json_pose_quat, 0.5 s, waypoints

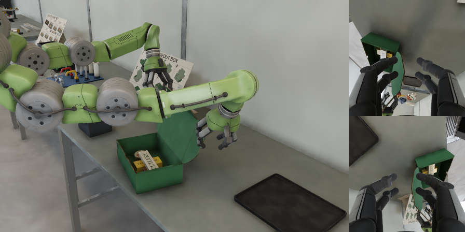R 660 -231 1009, 0 48 -88, -95 26 14, 40, tips 18 -28 147, 18 28 146, -18 28 146, -18 -27 146. L 657 200 1008, -1 -47 -88, 95 26 -15, 40, tips 18 28 146, 18 -28 147, -18 -28 146, -18 28 147. Base. Camera 182 -1025 1522, 37 83 -42, 92 -40 1
{"right": {"position": [0.660, -0.231, 1.009], "rotation": [0.148, -0.574, 0.780, 0.201], "gripper": 0.040, "thumb": [0.018, -0.028, 0.147], "index": [0.018, 0.028, 0.146], "middle": [-0.018, 0.028, 0.146], "ring": [-0.018, -0.027, 0.146]}, "left": {"position": [0.657, 0.200, 1.008], "rotation": [0.140, 0.576, 0.780, -0.201], "gripper": 0.040, "thumb": [0.018, 0.028, 0.146], "index": [0.018, -0.028, 0.147], "middle": [-0.018, -0.028, 0.146], "ring": [-0.018, 0.028, 0.147]}, "base": [0.000, 0.000, 0.000]}

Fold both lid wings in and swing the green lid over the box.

{"right": {"position": [0.659, -0.230, 1.010], "rotation": [0.149, -0.574, 0.780, 0.200], "ring": [-0.018, -0.028, 0.147]}, "left": {"position": [0.661, 0.198, 1.010], "rotation": [0.150, 0.578, 0.777, -0.201]}}
